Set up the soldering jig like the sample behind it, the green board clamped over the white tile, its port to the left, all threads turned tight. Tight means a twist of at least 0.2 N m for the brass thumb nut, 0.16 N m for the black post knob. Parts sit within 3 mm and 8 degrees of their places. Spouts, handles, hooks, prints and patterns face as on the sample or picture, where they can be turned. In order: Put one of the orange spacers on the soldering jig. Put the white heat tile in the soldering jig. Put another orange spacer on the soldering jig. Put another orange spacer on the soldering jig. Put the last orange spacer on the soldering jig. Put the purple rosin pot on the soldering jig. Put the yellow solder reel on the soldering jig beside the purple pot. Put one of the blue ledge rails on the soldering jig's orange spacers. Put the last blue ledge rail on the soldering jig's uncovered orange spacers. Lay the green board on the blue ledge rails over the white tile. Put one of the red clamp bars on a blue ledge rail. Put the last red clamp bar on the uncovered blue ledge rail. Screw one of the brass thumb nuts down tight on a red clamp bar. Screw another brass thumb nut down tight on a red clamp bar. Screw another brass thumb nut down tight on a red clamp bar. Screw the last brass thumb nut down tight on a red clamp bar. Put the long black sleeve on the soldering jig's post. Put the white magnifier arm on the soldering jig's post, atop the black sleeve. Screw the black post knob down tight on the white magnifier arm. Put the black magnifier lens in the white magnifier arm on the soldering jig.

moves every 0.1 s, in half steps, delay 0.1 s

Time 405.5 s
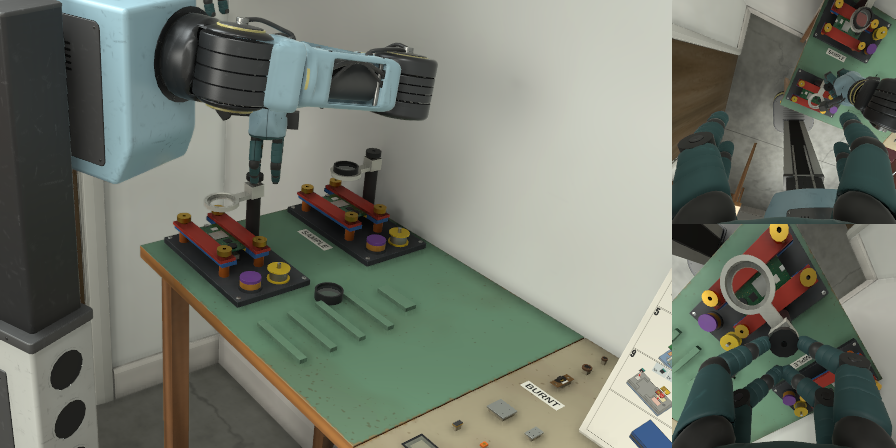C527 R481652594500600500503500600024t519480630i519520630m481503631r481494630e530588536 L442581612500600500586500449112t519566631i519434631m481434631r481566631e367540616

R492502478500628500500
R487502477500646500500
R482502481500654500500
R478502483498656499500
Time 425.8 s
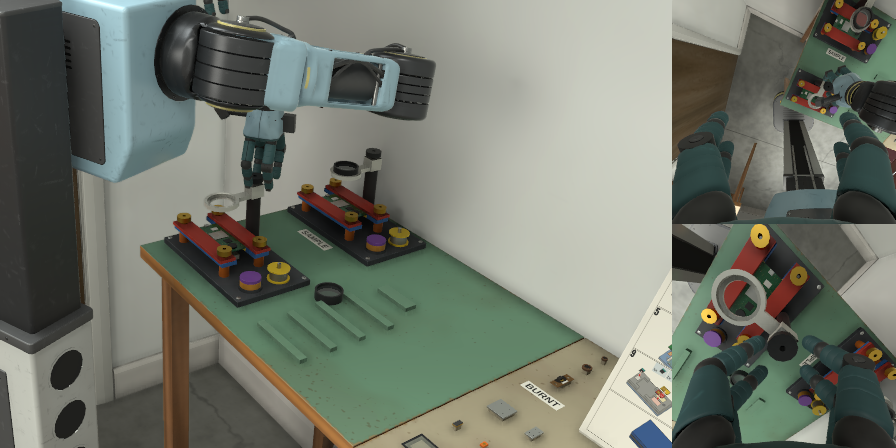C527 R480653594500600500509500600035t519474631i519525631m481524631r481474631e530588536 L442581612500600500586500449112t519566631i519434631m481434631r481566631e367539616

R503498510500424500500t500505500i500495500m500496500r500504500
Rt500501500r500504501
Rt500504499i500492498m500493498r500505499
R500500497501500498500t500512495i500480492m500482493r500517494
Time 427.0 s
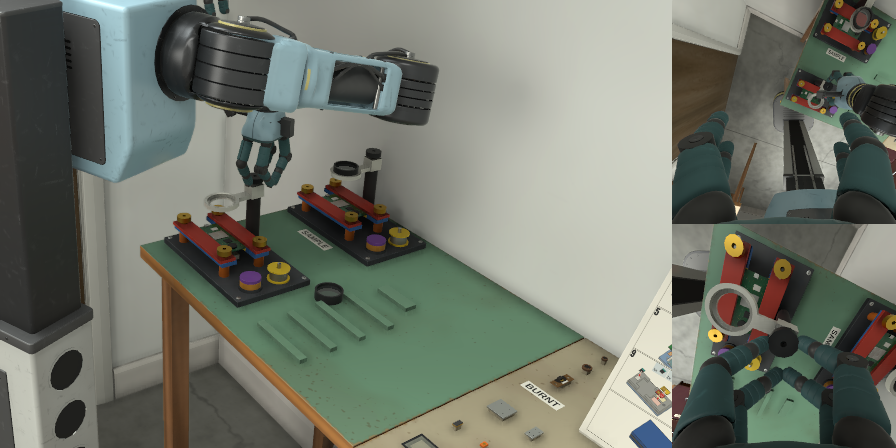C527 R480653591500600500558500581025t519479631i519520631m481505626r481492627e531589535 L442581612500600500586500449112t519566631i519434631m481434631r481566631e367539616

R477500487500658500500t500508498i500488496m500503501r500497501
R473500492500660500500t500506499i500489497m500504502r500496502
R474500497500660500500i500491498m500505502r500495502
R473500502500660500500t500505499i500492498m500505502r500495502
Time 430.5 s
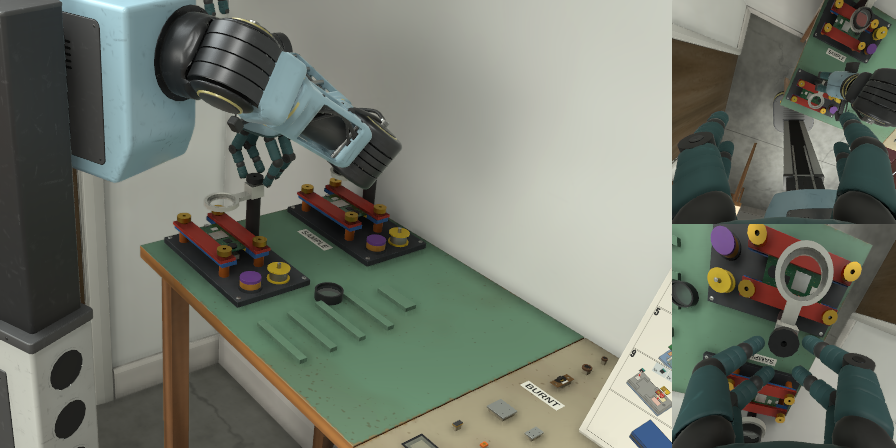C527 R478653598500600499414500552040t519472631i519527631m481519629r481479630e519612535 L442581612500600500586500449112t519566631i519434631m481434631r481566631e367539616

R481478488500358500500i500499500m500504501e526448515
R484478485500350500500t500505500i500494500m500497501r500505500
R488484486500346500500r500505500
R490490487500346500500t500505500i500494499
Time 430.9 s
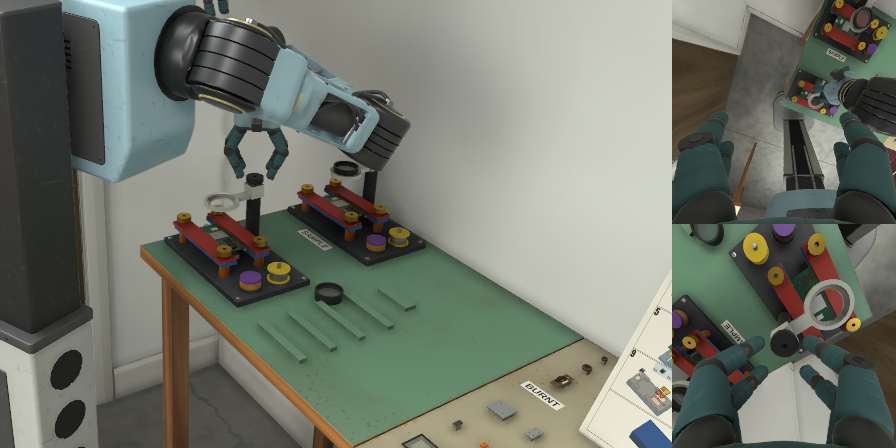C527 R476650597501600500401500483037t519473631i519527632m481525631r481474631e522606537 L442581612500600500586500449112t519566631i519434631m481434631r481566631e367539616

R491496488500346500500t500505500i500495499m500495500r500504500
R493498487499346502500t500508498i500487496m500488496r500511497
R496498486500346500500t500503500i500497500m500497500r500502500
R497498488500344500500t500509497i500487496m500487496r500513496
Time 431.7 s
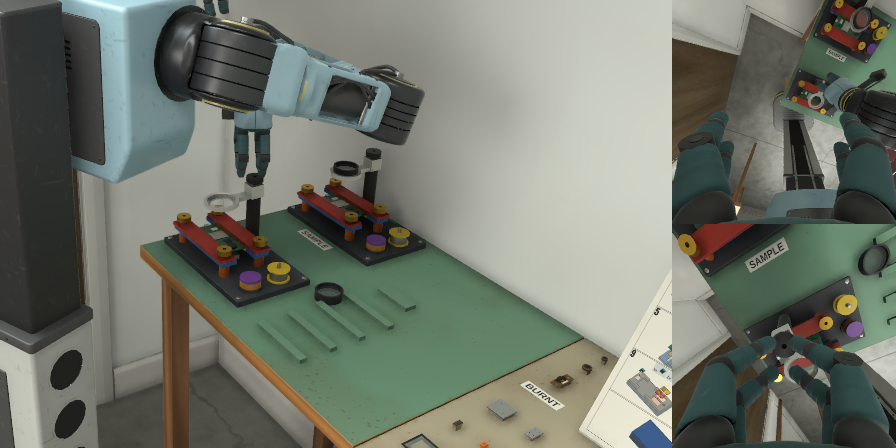C527 R474649593500600500529500404016t519483631i519515630m481515630r481485630e526597537 L442581612500600500586500449112t519566631i519434631m481434631r481566631e367539616

R507498491500346500500i500501500
R509498492500344500500
R510498490500344500500
R514500488500346500500
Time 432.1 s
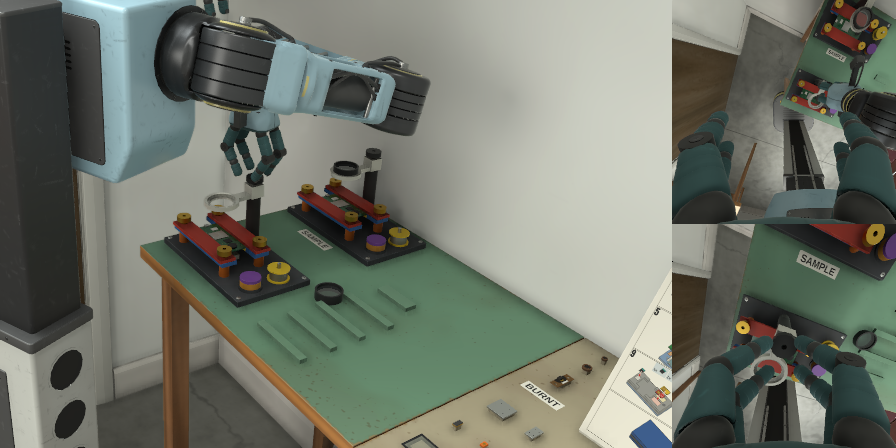C527 R475649592500600500591500458022t519481631i519519631m481519631r481481631e528593537 L442581612500600500586500449112t519566631i519434631m481434631r481566631e367539616

R516498490500346500500
R520500490500348500500
R519498495500364500500
R516500500500386500500
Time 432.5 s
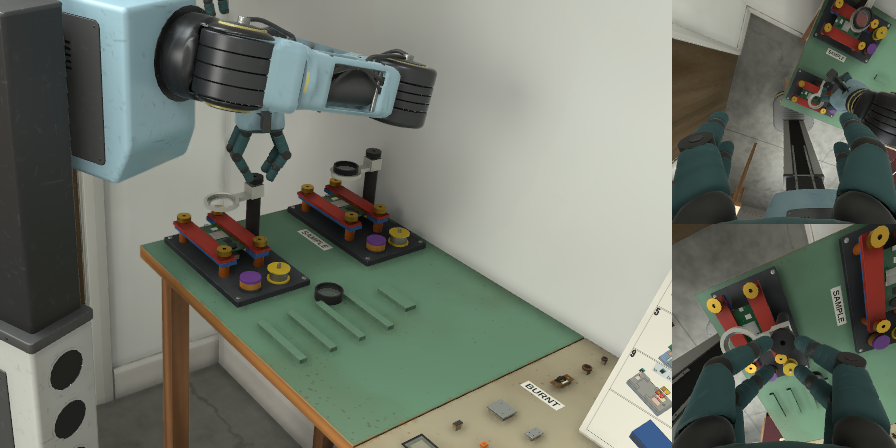C527 R478649591500600500592500540022t519481631i519518631m481519631r481481631e530590535 L442581612500600500586500449112t519566631i519434631m481434631r481566631e367539616

R510504503500424500500
R506510502
R501512498
R500512497t500505500i500495500m500496500r500505500
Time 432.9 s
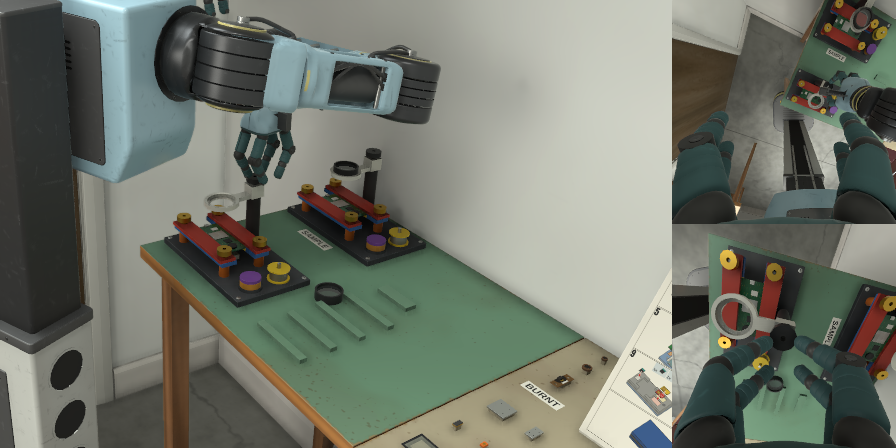C527 R480649591500600500561500579021t519481631i519518631m481519631r481481631e531589535 L442581612500600500586500449112t519566631i519434631m481434631r481566631e367539616

hold
Rt500505500m500496500r500505500
Rt500506500i500494500m500496500r500505500
R500506500498508499500t500506499i500493499m500496500r500505500
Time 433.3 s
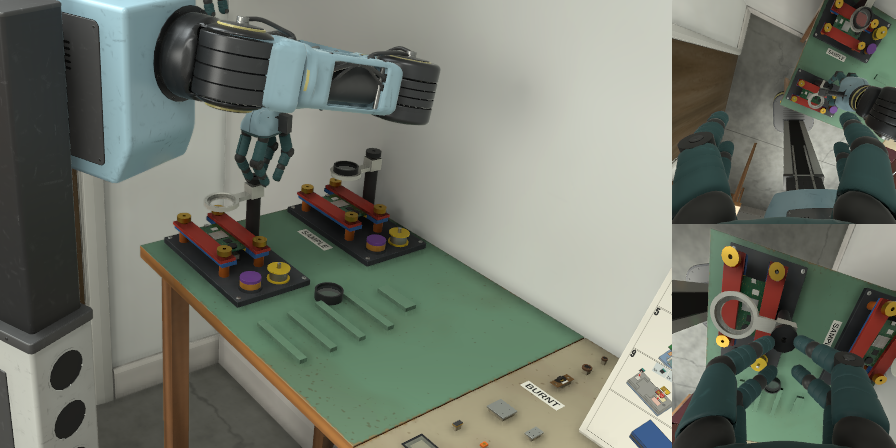C527 R480650591500600500559500581019t519483632i519518632m481516631r481485631e531589534 L442581611500600500586500449112t519566631i519434631m481434631r481566631e367539616

R498506496498532499500t500507499m500496500r500505500
R493508492498562499500t500508499i500492499m500496500r500505500
R487508490498600499500t500502499i500492499m500496500r500505500
R483508489500630497500m500496500r500505500
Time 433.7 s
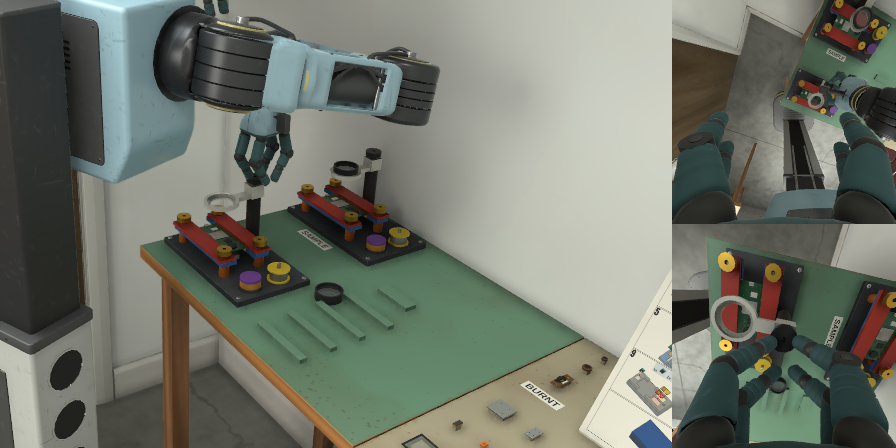C527 R479650591499600500569501572015t518485632i519516632m481511631r481490631e531589534 L442581612500600500586500449112t519566631i519434631m481434631r481566631e367539616

R478510493498650499500i500498499m500496500r500504500
R474510495500658500500m500496500
R472508500500660500500t500507497i500490496m500493497r500508496
R475508506500662500500t501518492i500472486m500476486r500525484
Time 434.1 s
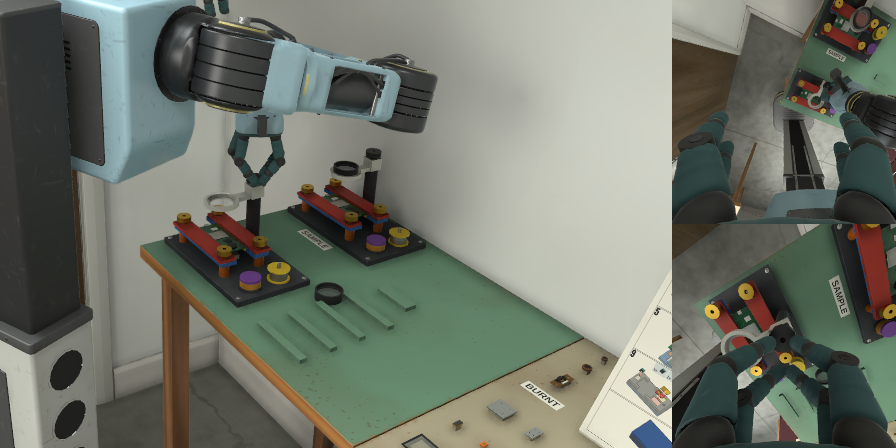C527 R477650589500600500600500508014t518484631i519514631m481508631r481494632e530592535 L442581611500600500586500449112t519566631i519434631m481434631r481566631e367539616

R477508513499662502500t501528484i500459472m500464471r500537469
R479508517499662502500t501532481i500455465m500461466r500540464
R484508520499662502500r500539465
R490508523499662502500m500462467
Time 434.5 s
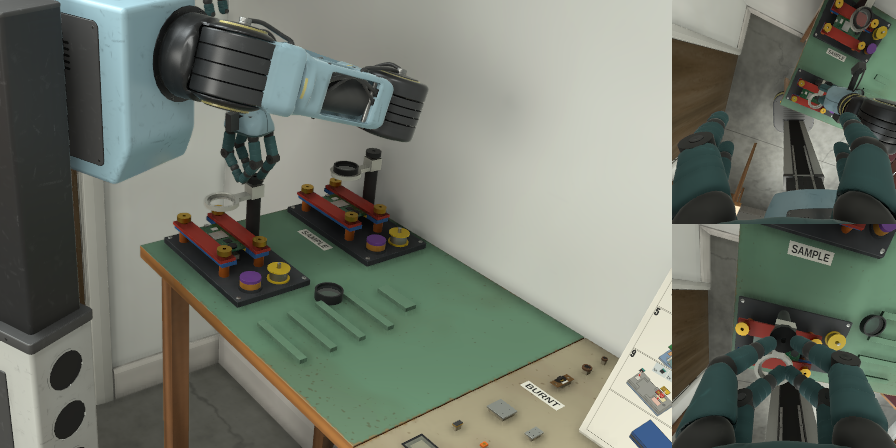C527 R473650591501600500570500429013t518485631i519514631m481506630r481496630e527596537 L442581611500600500586500449112t519566631i519434631m481434631r481566631e367539616

R496508525502662501500
R500508526502658501500
R505508522502642501500
R506508518502618501500
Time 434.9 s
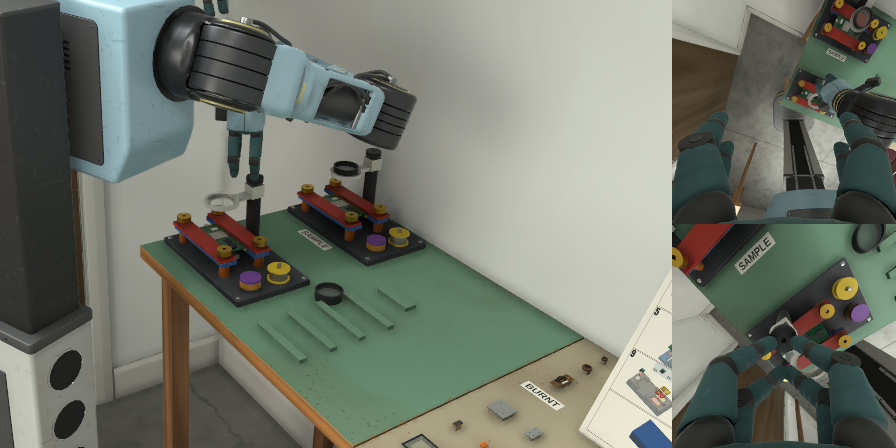C527 R471650594501600500491500400013t518485631i519514631m481506630r481497630e523600539 L442581612500600500586500449112t519566631i519434631m481434631r481566631e367539616

R506508512502580501500
R502508507502546501500
hold
hold
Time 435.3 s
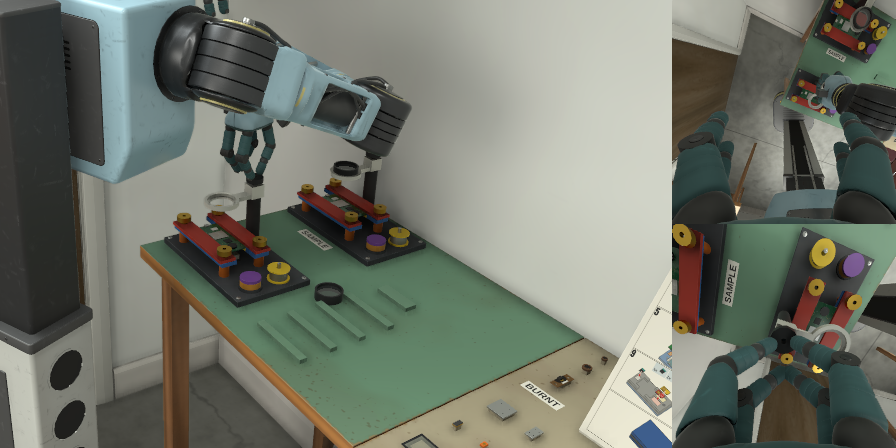C527 R472650596501600499444499417013t517486631i519514631m481506630r481497630e522602540 L442581611500600500586500449112t519566631i519434631m481434631r481566631e367539616

R499508502
hold
Rt502530482i500455466m500463468r500538466
Rt501522488i500465478m500472480r500528479
Rt501506497i500487494m500495495r500503495
Rt501494501i500506500m500514501r500484501
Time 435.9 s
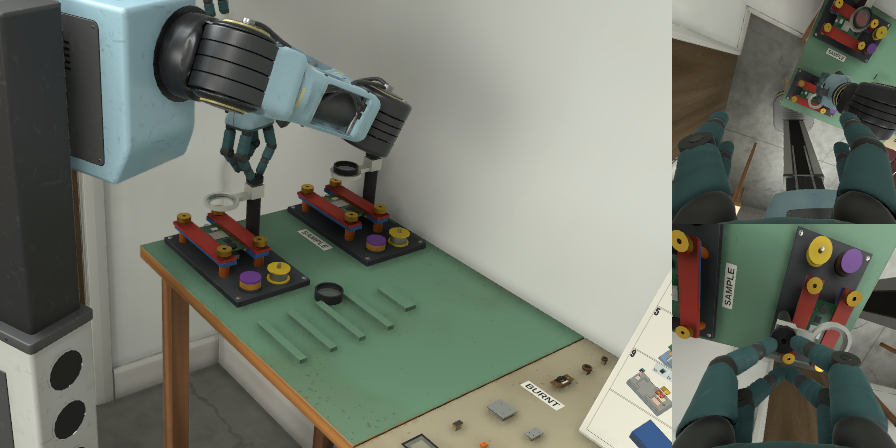C527 R473650596500600499441499419012t517486631i519514631m481506630r481496630e522602540 L442581611500600500586500449112t519566631i519434631m481434631r481566631e367539616

Rt501491501i500509500m500516501r500482501
Rt501490501i500510500
Rt502489501i500511501
Rt501495500i500511502
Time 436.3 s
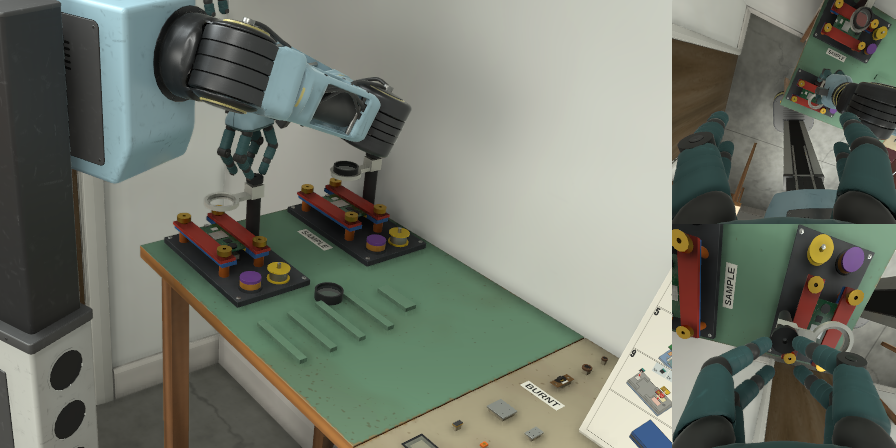C527 R473651597501600499441500419023t518478631i519517629m481520631r481480631e522603539 L442581612500600500586500449112t519566631i519434631m481434631r481566631e367539616

Rt501500500i500511503
Rt500502500i500512503
Ri500513503
Ri500514504
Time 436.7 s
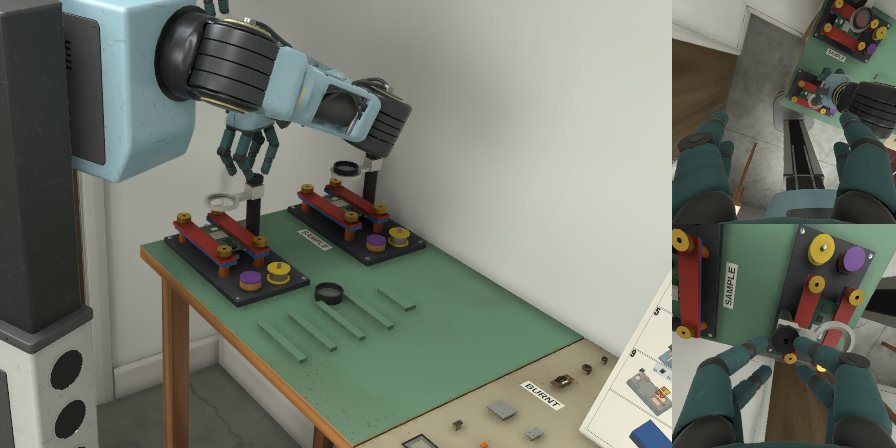C527 R473651597500600499441500419027t519477631i519520629m481522631r481478631e522603539 L442581612500600500586500449112t519566631i519434631m481434631r481566631e367539616

Ri500505502
Ri500496500
Ri500493499
R500496497t500493500i500501499m500508500r500492500
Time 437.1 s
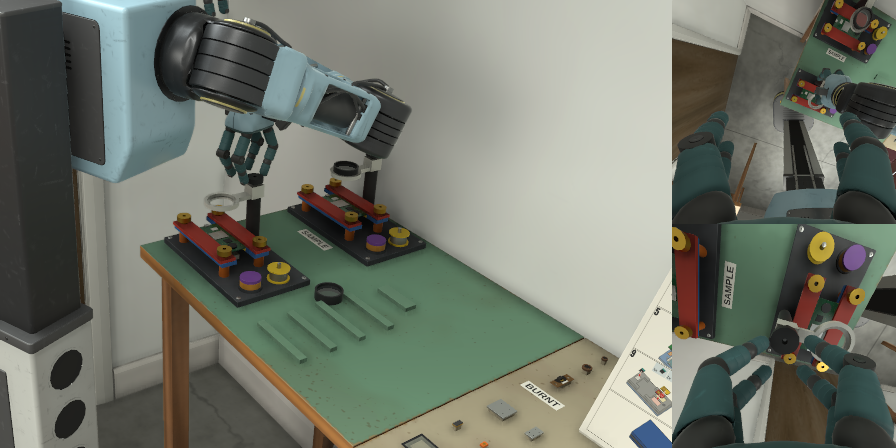C527 R472651597500600500440500420035t519477631i519528632m481522631r481478631e522603539 L442581612500600500586500449112t519566631i519434631m481434631r481566631e367539616

R500482497t500492500i500504499
R502468494
R514458483500498500500m500504500r500496500
R529458467500494500500
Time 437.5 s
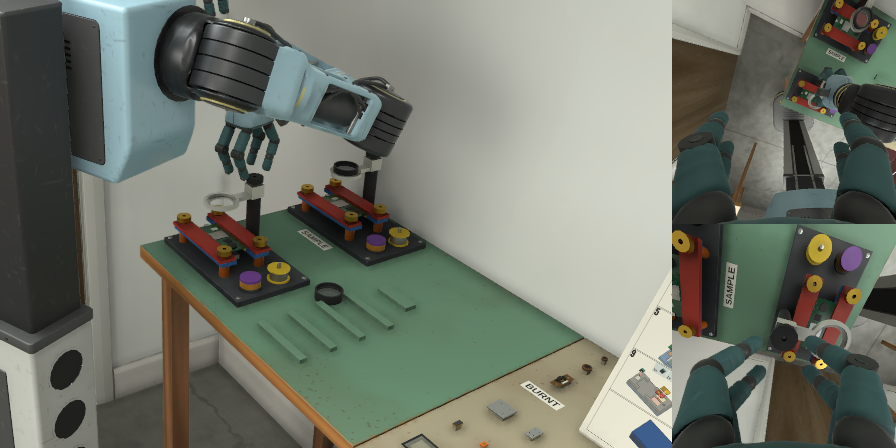C527 R472648597500600500440500420044t519470631i519530631m481529631r481471631e522602539 L442581612500600500586500449112t519566631i519434631m481434631r481566631e367539616

R553472442500490500500
R575492421500486500500
R592518402500484500500
R601536394500480500500
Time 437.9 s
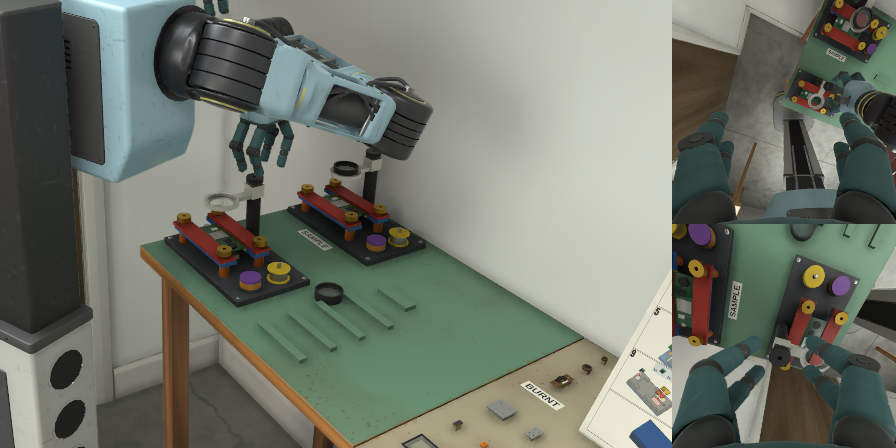C527 R481645588500600500445500417045t519469631i519530631m481530631r481470631e529600532 L442581612500600500586500449112t519566631i519434631m481434631r481566631e367539616

R601552391498478499500
R600564393498478499500
R596574398498478499500
R591584401498478499500
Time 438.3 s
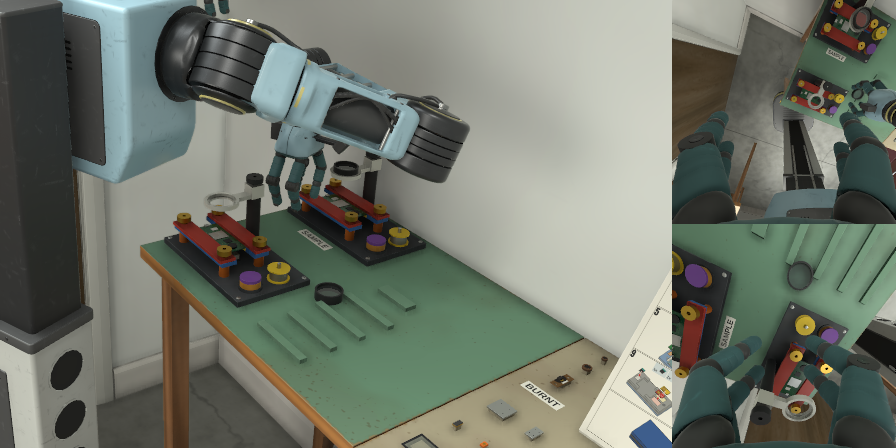C527 R497653572500600501455500411045t519469631i519530631m481530631r481470631e538599510 L442581612500600500586500449112t519566631i519434631m481434631r481566631e367539616

R579594412498480499500
R565598427498482499500
R547596450498486499500
R528588468501488498500
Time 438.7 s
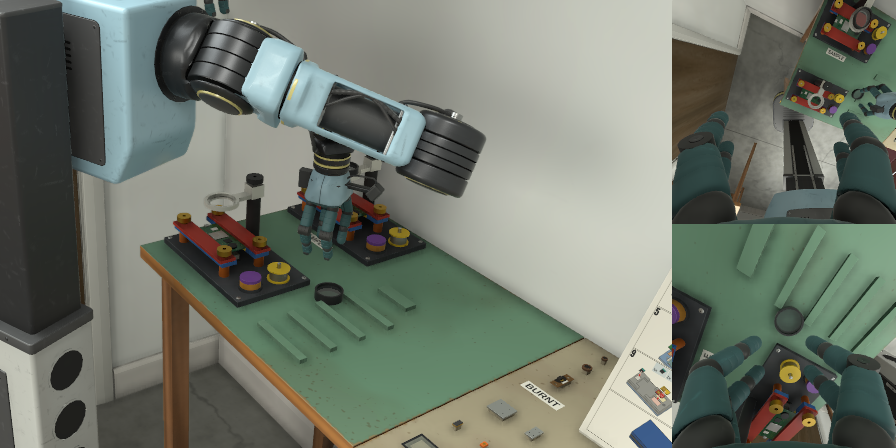C527 R510668558500600500465500406045t519469631i519530631m481530631r481470631e540595491 L442581611500600500586500449112t519566631i519434631m481434631r481566631e367539616

R514572483
R505554491501496498500
R501532496
R497516498
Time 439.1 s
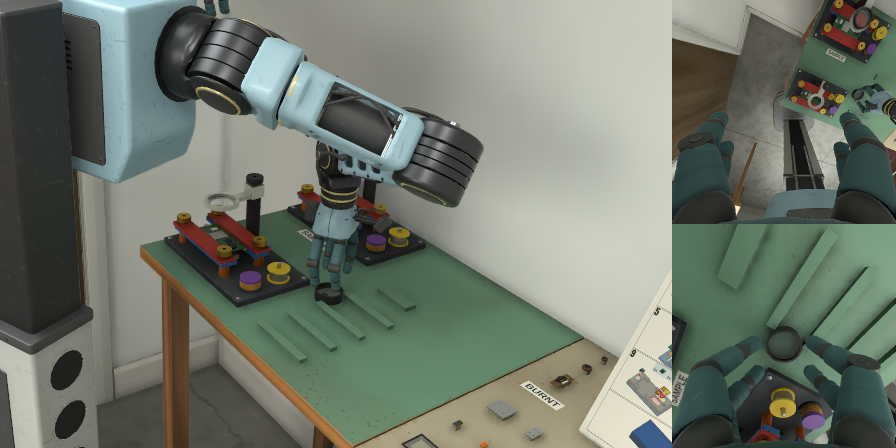C527 R513679556500600500469500405045t519469631i519530631m481530631r481470631e539597489 L442581612500600500586500449112t519566631i519434631m481434631r481566631e367539616

hold
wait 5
R499498502
hold
hold
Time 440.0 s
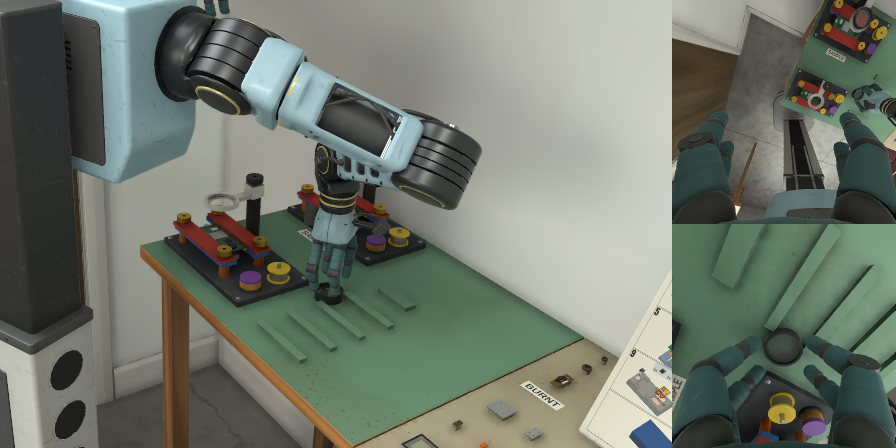C527 R513680556500600500469500405045t519469631i519530631m481530631r481470631e539598489 L442581612500600500586500449112t519566631i519434631m481434631r481566631e367539616

hold
hold
R497506498
R496512499
R496520499
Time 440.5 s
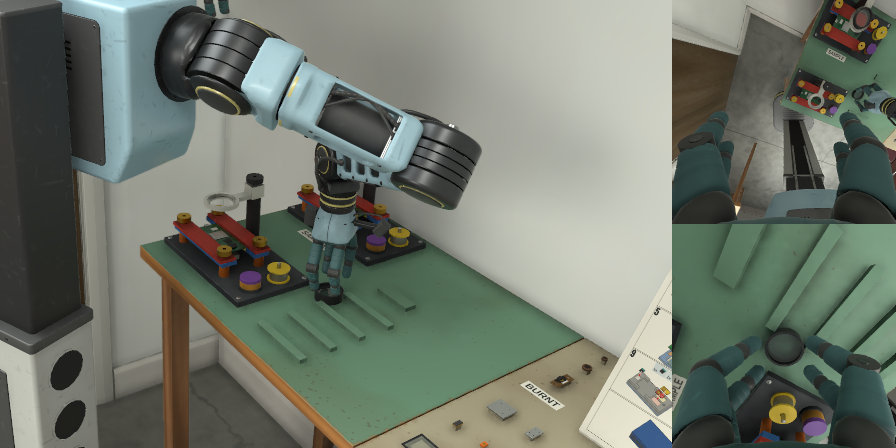C527 R512681556500600500469500405045t519469631i519530631m481530631r481470631e539598489 L442581612500600500586500449112t519566631i519434631m481434631r481566631e367539616

R497522500
R498522499
R498518499
R498514499
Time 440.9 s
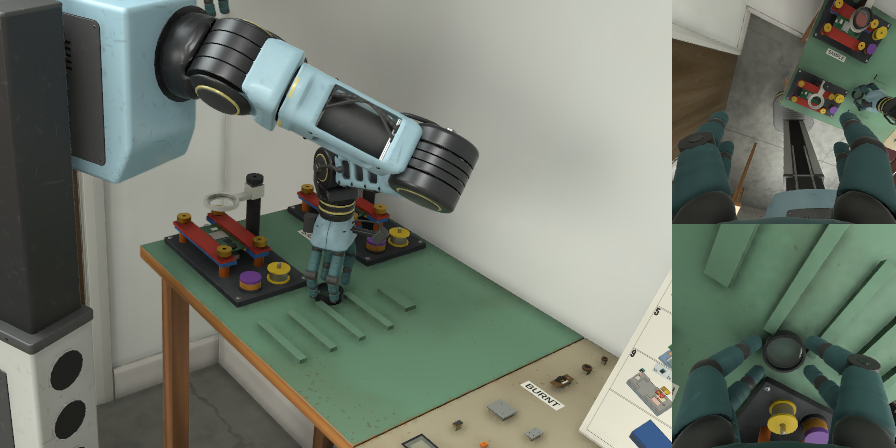C527 R512684556500600500469500405045t519469631i519530631m481530631r481470631e538600490 L442581612500600500586500449112t519566631i519434631m481434631r481566631e367539616

hold
R498504499
hold
hold
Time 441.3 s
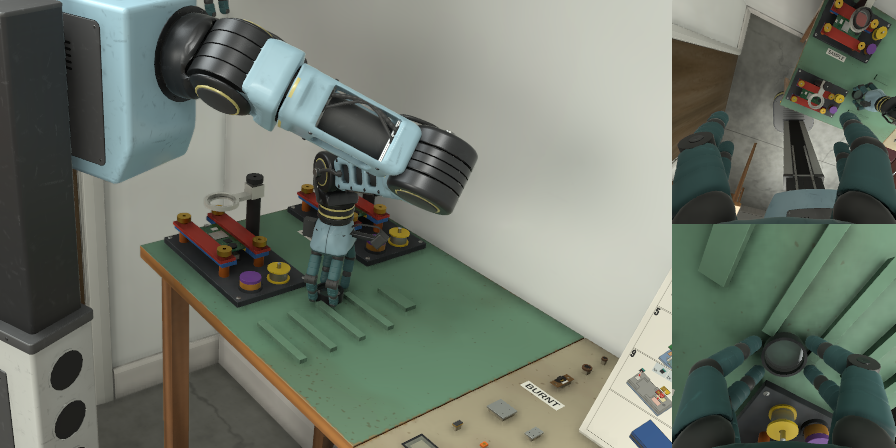C527 R512686556500600500469500405045t519469631i519530631m481530631r481470631e538601490 L442581612500600500586500449112t519566631i519434631m481434631r481566631e367539616

Rt500505500i500495500m500495500r500505500
hold
Rt500505500r500505500
Rt500505500i500495500m500495500r500505500
Rt500505500i500499500m500495500r500505500
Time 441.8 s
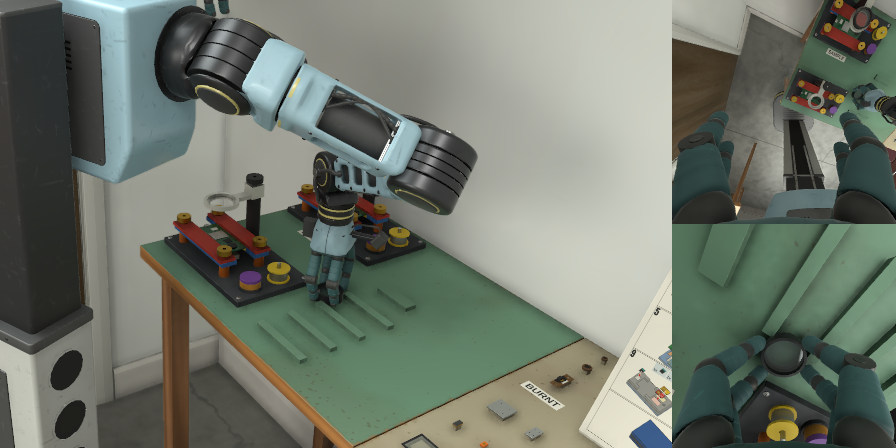C527 R512686556500600500469500405037t519474631i519526631m481526631r481474631e538601490 L442581612500600500586500449112t519566631i519434631m481434631r481566631e367539616

Rt500501500m500499500r500501500
Rt500504499i500491498m500492498r500508498
Rt500509497i500483495m500484495r500516495
Rt500513496i500478493m500479493r500520493
Ri500480493
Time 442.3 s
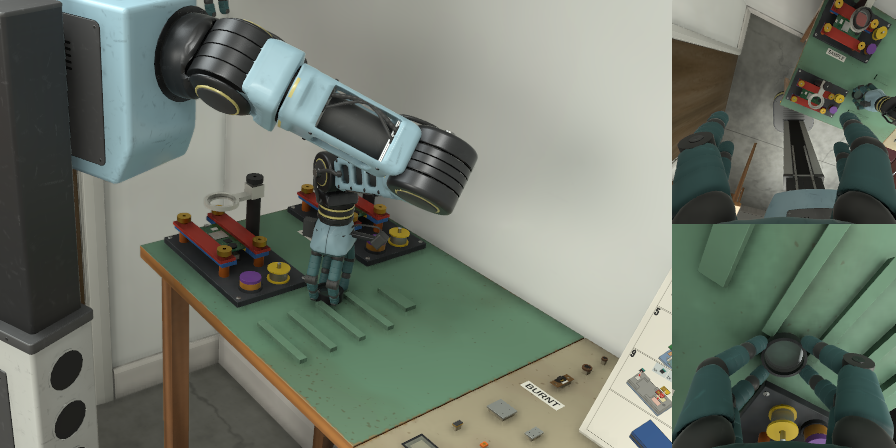C527 R512686556500600500469500405033t519476631i519525631m481524631r481476631e538601490 L442581612500600500586500449112t519566631i519434631m481434631r481566631e367539616

Ri500481494m500482494
hold
hold
R497482498
R492466497
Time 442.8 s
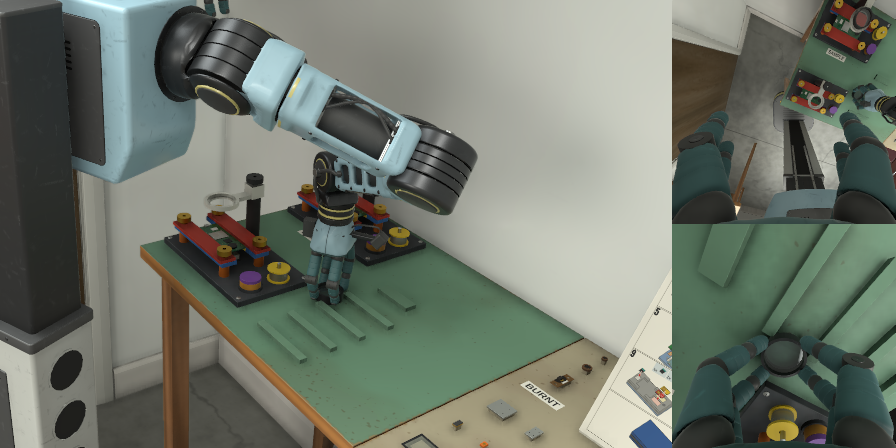C527 R512686556500600500469500405031t519477630i519524631m481523631r481476631e538601490 L442581612500600500586500449112t519566631i519434631m481434631r481566631e367539616

R473448489500496500500
R447438483500492500500
R417426486500486500500
R393416497500480500500e503502535
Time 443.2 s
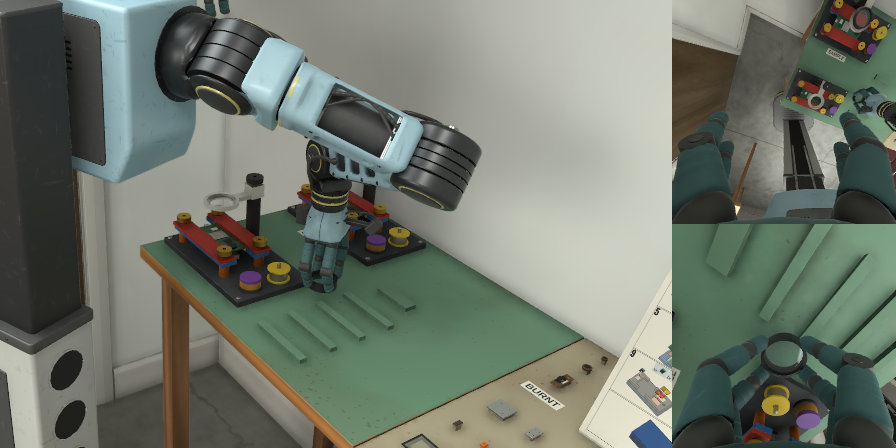C527 R508678554500600500471500404031t519477630i519524631m481523631r481476631e539599489 L443581612500600500586500449112t519566631i519434631m481434631r481566631e367539616

R380408517499476502500
R378404539499472502500
R383404561497470500500
R388406577500470500500
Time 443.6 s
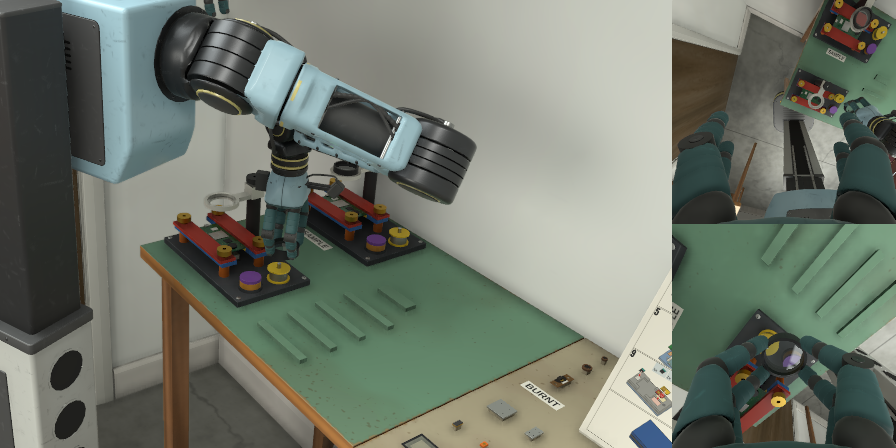C527 R490664557500600500483500401031t519477630i519524631m481523631r481476631e539600497 L442581612500600500586500449112t519566631i519434631m481434631r481566631e367539616

R395414591500470500500
R400422597500472500500
R410440595500476500500
R417460585500482500500
